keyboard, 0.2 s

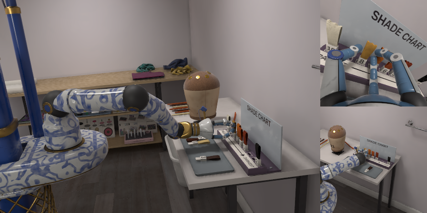R 274 492 1235, 99 6 11, 11 1 -99, 25, tips 0 -38 147, 10 6 147, -10 6 147. Camera 578, -2 29 96, 100 8 0

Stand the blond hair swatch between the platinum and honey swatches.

> a20 s1 k1 j7
